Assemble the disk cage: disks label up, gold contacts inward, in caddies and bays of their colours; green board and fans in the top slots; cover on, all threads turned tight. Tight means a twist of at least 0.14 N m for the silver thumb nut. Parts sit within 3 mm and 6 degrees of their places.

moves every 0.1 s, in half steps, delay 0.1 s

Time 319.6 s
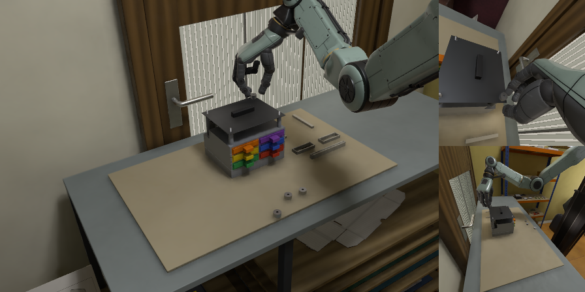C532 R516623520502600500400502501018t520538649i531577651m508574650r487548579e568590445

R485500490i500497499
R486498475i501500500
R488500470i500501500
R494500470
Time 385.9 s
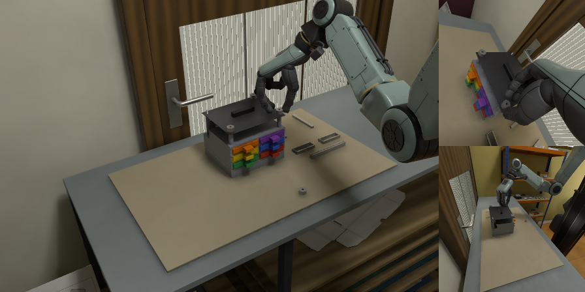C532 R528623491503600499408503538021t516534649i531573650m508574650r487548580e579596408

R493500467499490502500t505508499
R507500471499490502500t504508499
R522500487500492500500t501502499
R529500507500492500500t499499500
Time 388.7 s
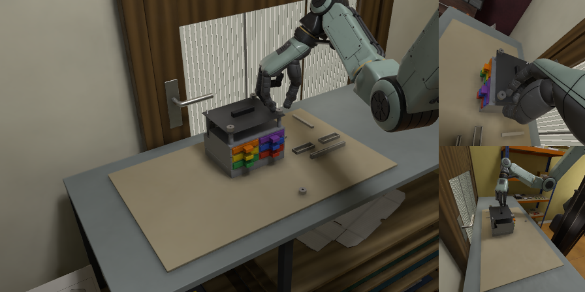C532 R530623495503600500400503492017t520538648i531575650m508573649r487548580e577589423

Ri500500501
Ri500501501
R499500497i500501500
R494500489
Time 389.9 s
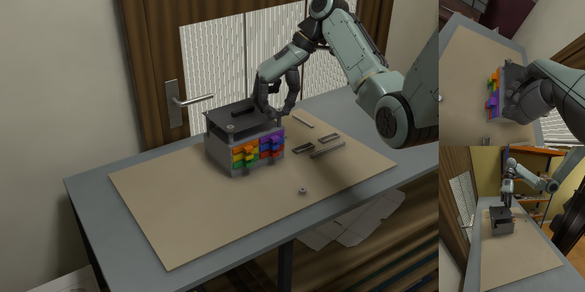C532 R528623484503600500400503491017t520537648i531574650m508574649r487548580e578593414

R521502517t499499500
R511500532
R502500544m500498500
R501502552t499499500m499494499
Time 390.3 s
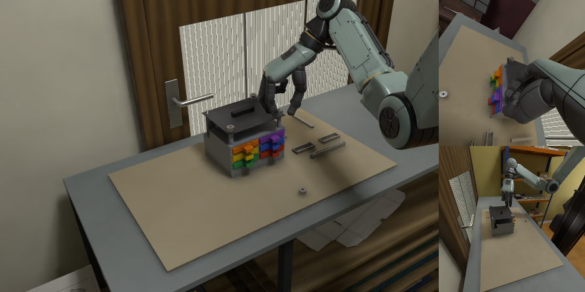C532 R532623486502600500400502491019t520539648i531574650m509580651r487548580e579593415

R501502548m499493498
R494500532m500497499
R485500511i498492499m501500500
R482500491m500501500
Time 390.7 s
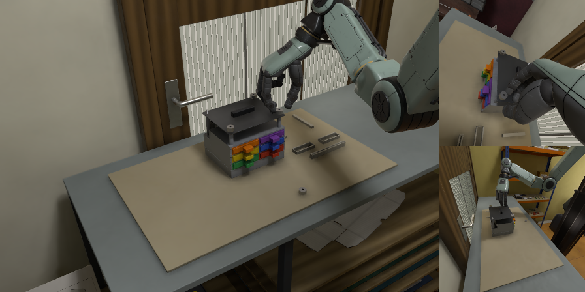C532 R531623495502600500400502491018t520538648i531578651m508573649r487548580e578589423

R483498476
R491500469i500501499
R497500469i501502500
R499500470
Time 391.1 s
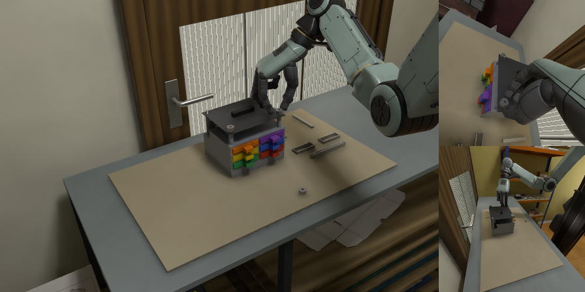C532 R528623491503600500400503491017t518537648i530572650m508574649r487548580e577591420

R500502466t504504500
R506500468
R513500477t503504500
R518500498t500501500
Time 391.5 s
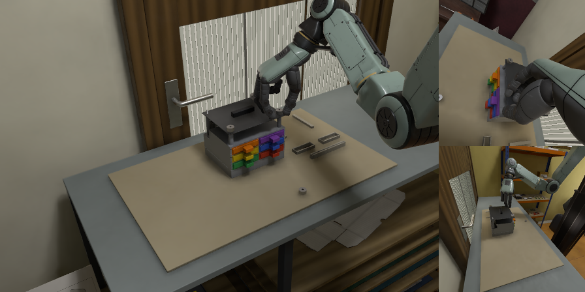C532 R529623484503600500400503491017t520538649i531575650m508574649r487548580e578593414

R518502515t499499500
R509500531t499499500
R501500543m500499500
R500500551m500496499
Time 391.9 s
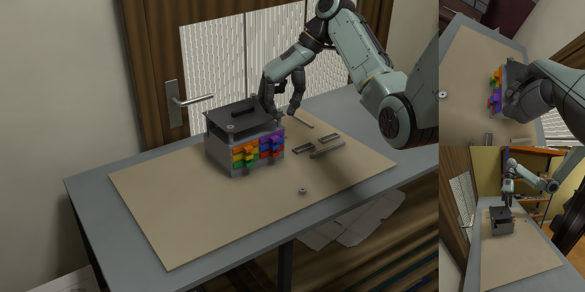C532 R531623486502600500400502491019t520538649i531575650m508578651r487548580e579593415

R499500547m500495499
R495500530i499496499m500499500
R487500510
R485500490i499496499
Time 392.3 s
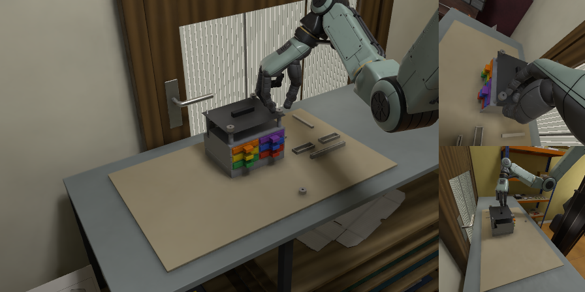C532 R531623495503600500400502491018t520538649i531577651m508574650r487548580e577589423

R486498475i499499500
R491498469
R497500469i500501500
R499500470
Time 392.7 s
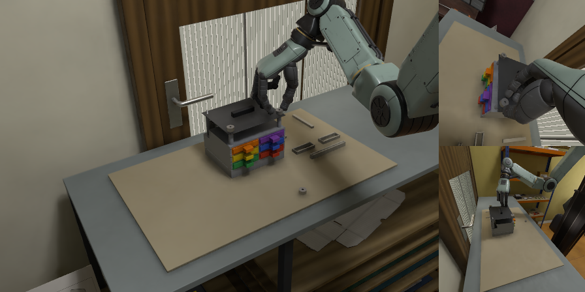C532 R528623491503600500400503491018t518537649i530573650m508574650r487548580e577591420

R500502466
R506500468t504505499
R515500478
R519500496t501501500
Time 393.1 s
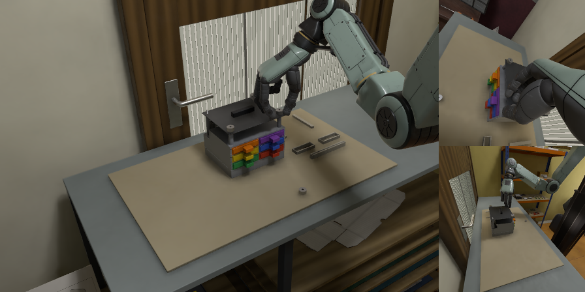C532 R529623484503600500400503491017t519537649i530574650m508574650r487548580e578593414

R516502515
R509500533t499499500
R502500544
R500500549
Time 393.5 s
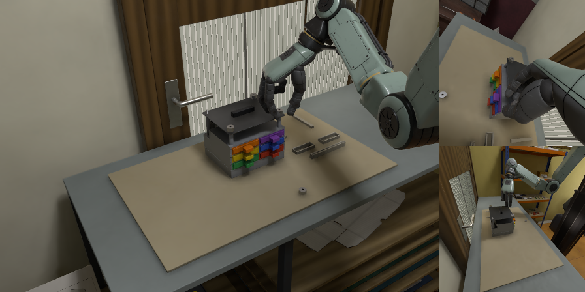C532 R531623486502600500400502491019t520538649i530574650m509578651r487548580e579593415

R499500547m500495498
R494500532
R487500510i499494499m500499500
R483500487m500501500
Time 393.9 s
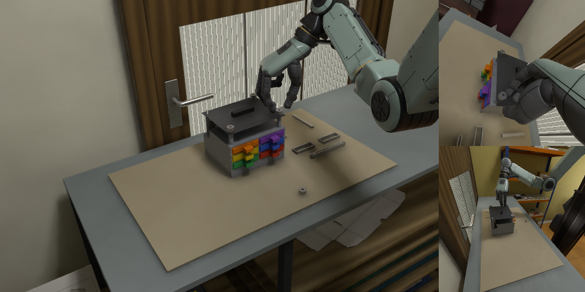C532 R531623495503600500400502491018t519538648i531576650m508574650r487548580e577589423

R486498475i500499500
R492500471
R496500471i500501500
R499500470t502501500
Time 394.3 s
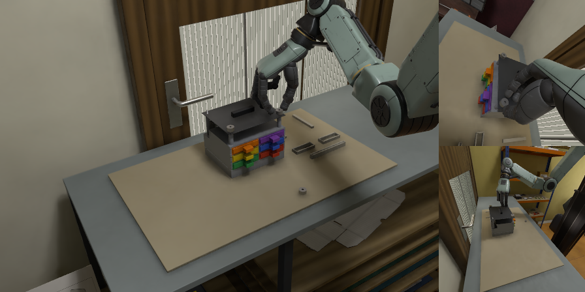C532 R528623491503600500400503491018t518537649i531573650m508575650r487548580e577591420

R500502466t504503500
R506500468t505505500
R514500475
R519500496t500501500
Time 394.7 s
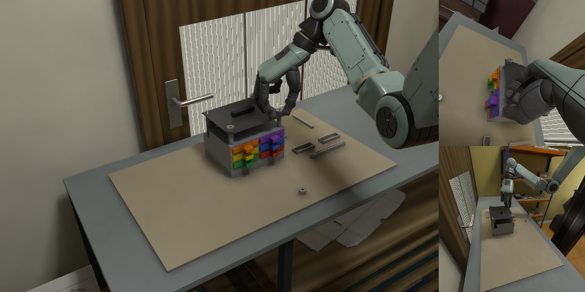C532 R529623485503600500400503491018t520537649i531574650m508575650r487548580e578593414

R518502515
R509500527
R499500530
R493500525m499496499
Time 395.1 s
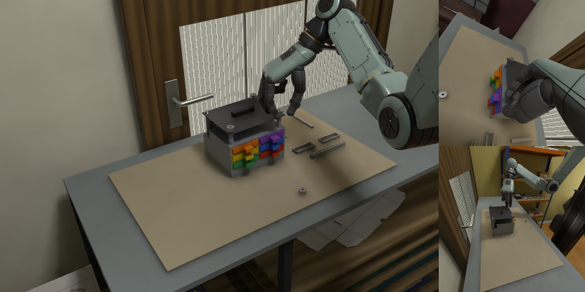C532 R531623486502600500400502491018t520538649i531574650m509578650r487548580e579593415

R491500513m499494499
R492500505
Rm500499500
Rm500501500
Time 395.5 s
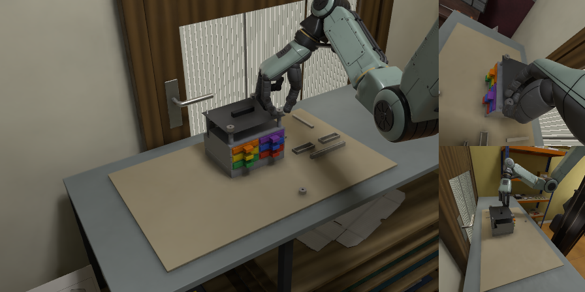C532 R530623489503600500400503491016t520538649i531574650m508573650r487548580e578592418

hold
R502500501
R507500509
R511500517
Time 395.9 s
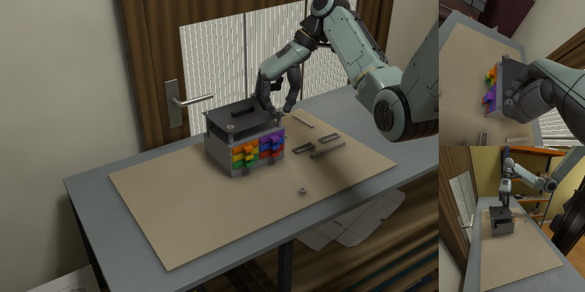C532 R530623489503600500400503491017t520538649i531574650m508574650r487548580e578592418

R508500524
R503500531
R494500526i499494499
R487500510i499494499
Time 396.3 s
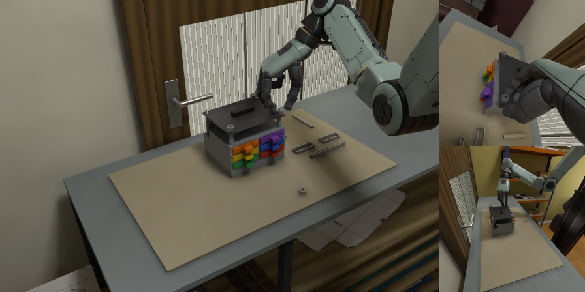C532 R531623494502600500400502491019t520538649i531579651m508574650r487548580e578590422

R485500488i500496499
R487498473i500500499
R491500467i500501500
R497500469
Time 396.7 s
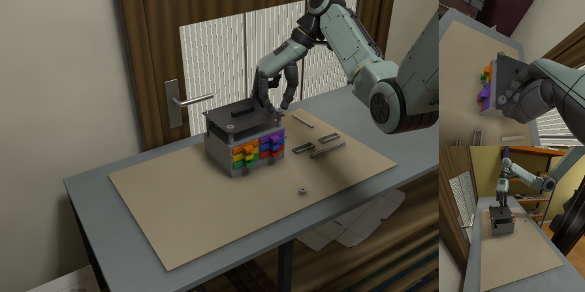C532 R528623493503600500400503491016t520538649i531572649m508574650r487548580e577590421

R499500470
R500502468
R506502468t504505499
R514500475t503504499
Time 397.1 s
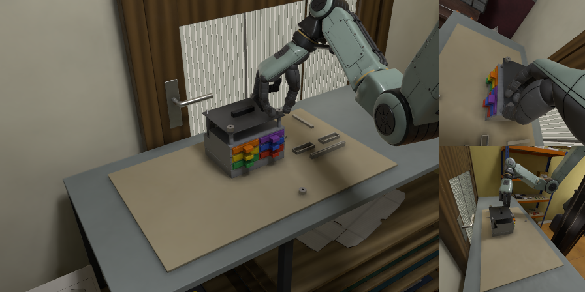C532 R528623486503600500400503491019t519536649i531574650m508574650r487548580e577593415

R519500496t501501500
R518502515t499500500
R509500533t499499500
R501500543
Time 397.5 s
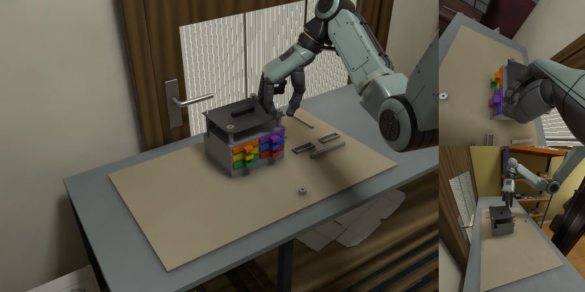C532 R531623484502600500400502491017t520539649i531574650m508575650r487548580e579594414

R500500551m500495499
R499500547m500495498
R494498532m500498499
R487500510i499494499m500501500
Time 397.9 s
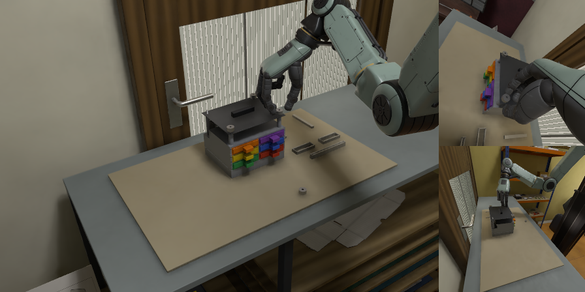C532 R531623494503600500400502491019t520538648i531579651m508574650r487548580e578590422

R483500487
R486498475i500499500m500501501
R493498469i500501500
R497500469
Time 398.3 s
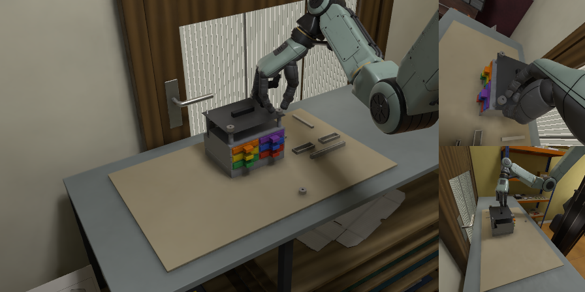C532 R528623493503600500400503491016t520538648i530573650m508575650r487548580e577590421

R499502470
R500502466t503504500
R506500468t504505500
R515500478t502504500
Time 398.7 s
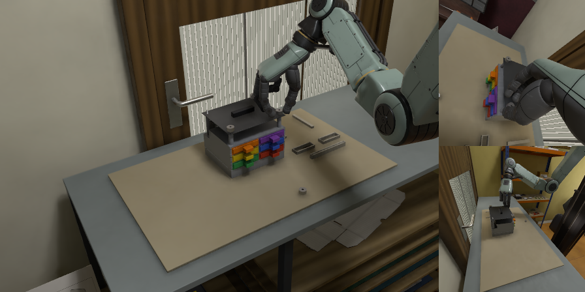C532 R528623486503600500400503491019t519536649i530574650m508574650r487548580e577593415

R519500496t500501500
R516502515t499499500
R509500527
R499500530
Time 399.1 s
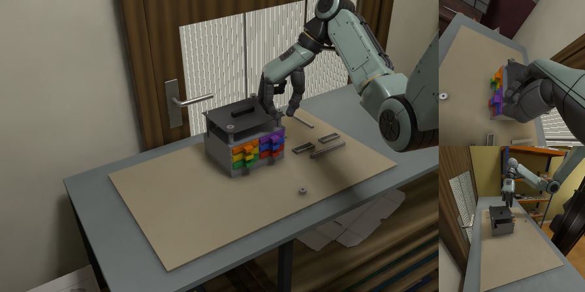C532 R531623485502600500400502491016t520539649i530574650m508575650r487548580e579594414

R493500525m499496498
R491500513m499494498
R492500503
Rm500499500
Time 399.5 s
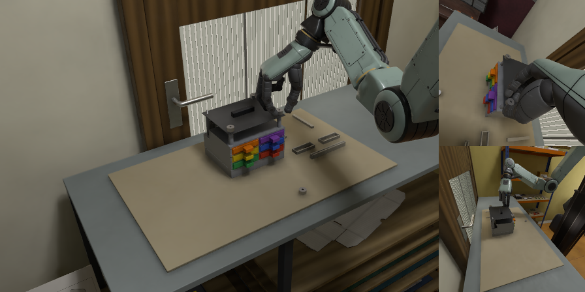C532 R530623489503600500400503491017t519538649i530574650m508574650r487548580e578592418

Rm500501500
hold
R501500503
R506500511
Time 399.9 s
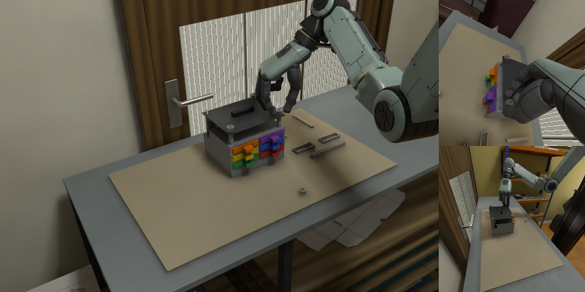C532 R530623489503600500400503491017t519538649i530574650m508574650r487548580e578592418

R510500519
R508500524
R504500529
R495500524i499495499
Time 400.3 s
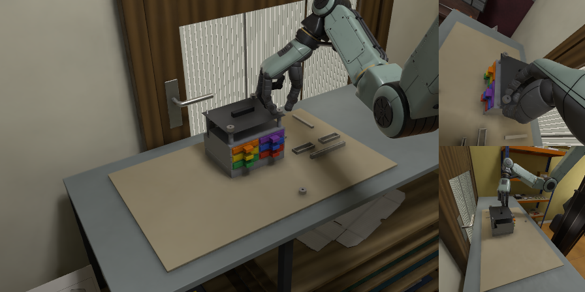C532 R531623492502600500400502491019t519538649i531579651m508574650r487548580e578590420

R486500509i499494498
R485500490
R487498473i500499500
R491500467i500501501
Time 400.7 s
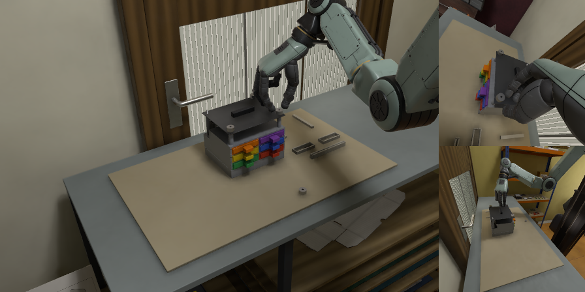C532 R529623495503600500400503491016t519538649i530573649m508574650r487548580e577589422

R497500469
R499500470
R500502468t504504499
R506502468t505506499
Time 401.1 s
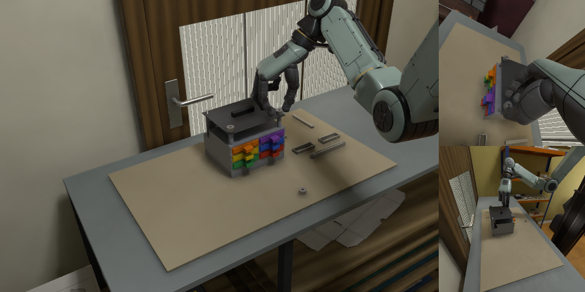C532 R528623488503600501400503491021t516533649i530574650m508574650r487548580e577592417

R516500476t503505499
R519498496t500501500
R516500515
R509502527t499499500
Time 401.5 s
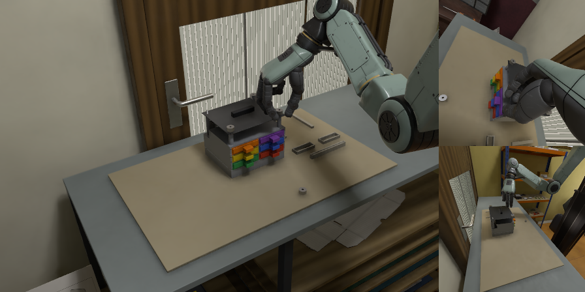C532 R530623483502600501400503491015t521539648i530574650m508574650r487548580e579594413

R501502530
R493500525m500496499
R489500513m500495499
R492500503m500497499
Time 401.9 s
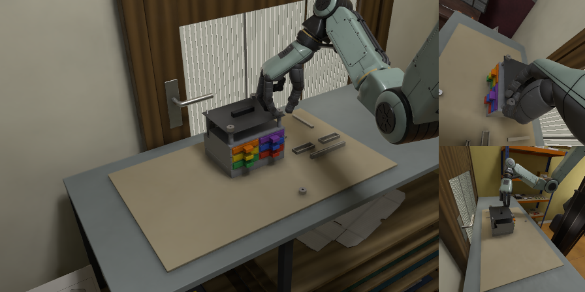C532 R531623489502600500400502491017t520538649i530574650m508576650r487548580e578592417

Rm500499500
Rm500501500
hold
Rt500501500i500498500m500499500
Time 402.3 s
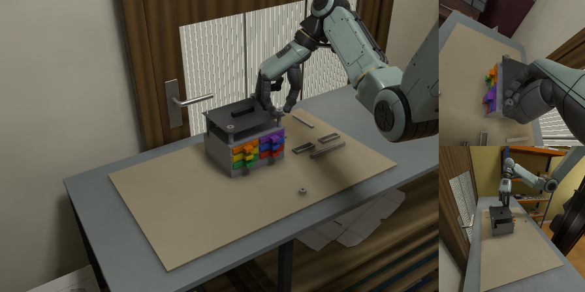C532 R530623489503600500400503491016t520538649i530574650m508573650r487548580e578592418

R500500500500502500500t500505500i500494500m500495500
R500502500500506500500
Rt500499500i500494500m500495500
R500502500500504500500t500506498i500497499m500498499
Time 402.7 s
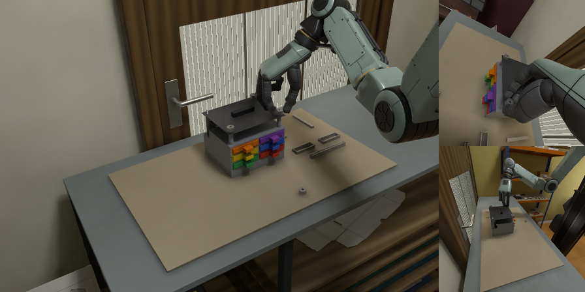C532 R530623489503600500400503493012t520540649i530570650m508571650r487548580e578592417

Rt501519494i499491497m499492496r500500497
R500502500500502500500t503532488i497487494m499487493r500500496
R500500500500502500500t504534485i497485493m499485492
Rt503533486i497485494r500500496
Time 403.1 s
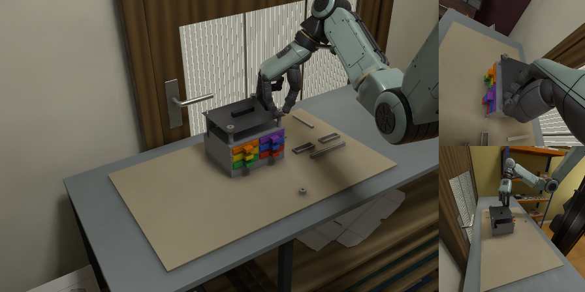C532 R530623489503600500400503496008t520541648i531567650m508569649r487549578e578592417

R497500501i497485494m499484493
Rr500500497
R497500501500502500500r500501497
R497500501500508500500
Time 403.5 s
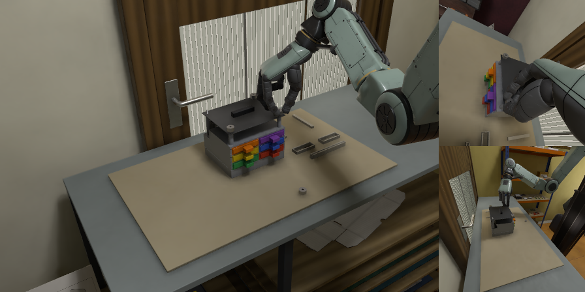C532 R530623489503600500400503496006t521543648i531566649m507569649r487549574e578592416

R497500501500532500500r500501497
R497500501500556500500
R497500501502568501500m500486493r500501497
R497500503502566501500
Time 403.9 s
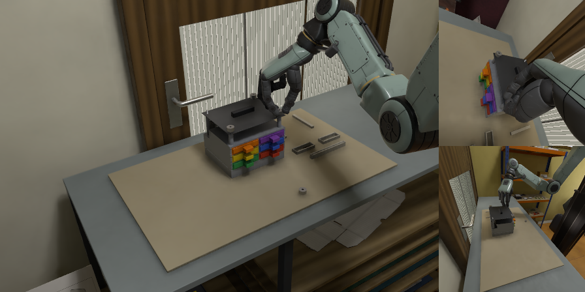C532 R530623489503600499402503519005t518543648i531566649m507568649r487550570e579595411

R499500504502540501500
R499500504500514500500t509532486r500501499
hold
hold
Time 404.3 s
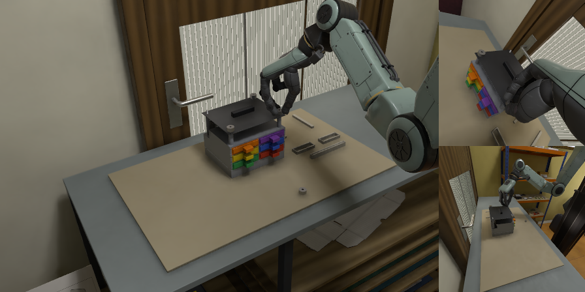C532 R530623489502600498412503548005t515543648i531565649m506569650r486551568e580597403

R499500504502520501500
R499500504502538501500t510532487m500485492
R499500504501546498500
R499500504500544500500
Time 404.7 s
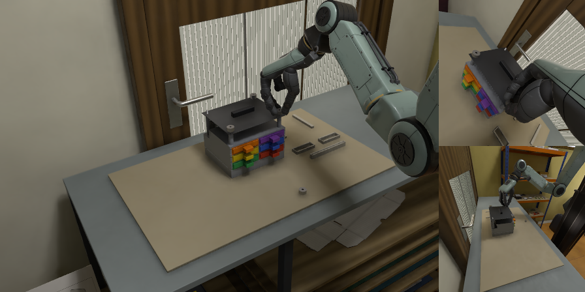C532 R530623489502600498420502560005t516543648i531565649m506569650r486551568e580598400

R500500504500526500500t511531486i497486494
R500500504500510500500
hold
hold
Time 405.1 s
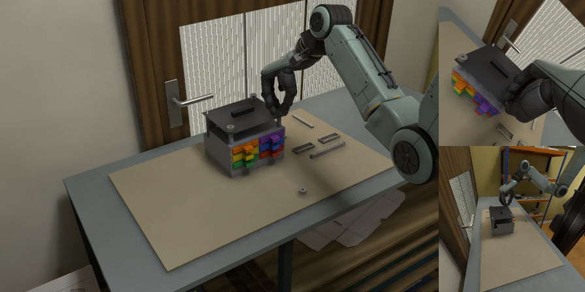C532 R530623489502600497434503575004t516544648i531565649m506569649r486551568e580599397

R499500504503520499500t512531487
R499500504501538498500
R500500504500546500500
R500500504500544500500
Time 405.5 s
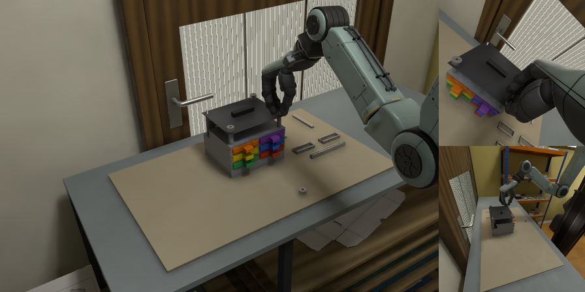C532 R530623489502600497445503584004t516544648i531565649m506569649r486551568e580600395

R500500504502528501500t513532486
hold
hold
R500500504500520500500
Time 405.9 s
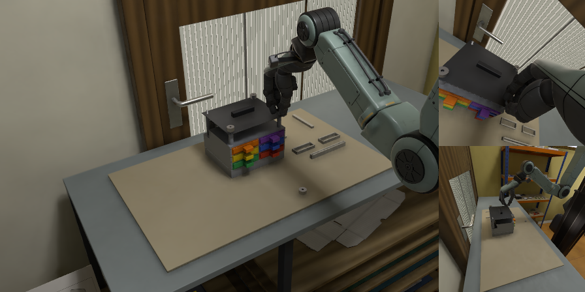C532 R529623489500600498464502593004t516544648i531565649m506569649r486551568e579600393

R500500504500540500500t515532486i496486494
R500500504501548498500
R500500504501544498500
R500500504500528500500
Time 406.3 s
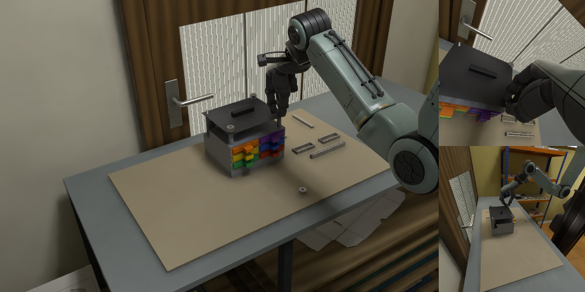C532 R529623489500600498486502599004t516544647i532565649m506569649r486551568e577600393

Rt508530487i496487494
hold
hold
R502500505500516500500
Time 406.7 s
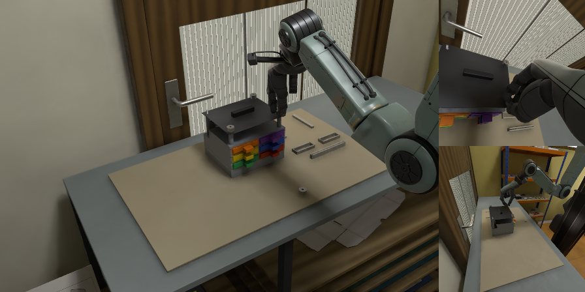C532 R529623489500600497497503600002t513545647i531564649m506569649r486551568e576600393

R502500505500528500500
R502500505501532498500
R505498504501530498500
R505498504500520500500
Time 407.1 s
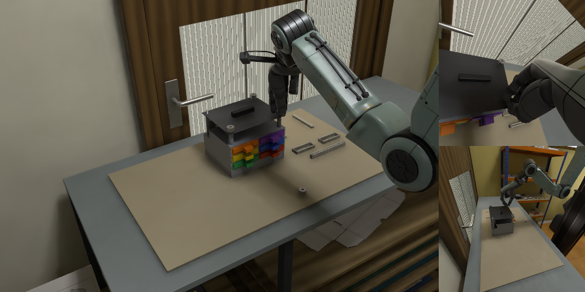C532 R529623489499600498513502599001t510546646i531563648m506569649r486551568e574599394

Ri497490495
hold
hold
R505498504498496499500t507514495i498496498m501492496
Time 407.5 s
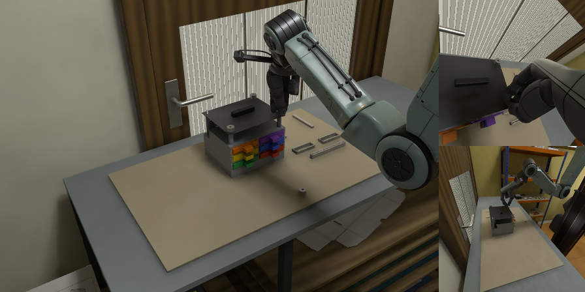C532 R529623489499600498522502598000t509547646i531562648m506570649r486551568e573599395

R505496504500492500500t500499500i499500500m500499500
R505496504500494500500i500501500m500501500
hold
Rt501501500i500501500m500501500
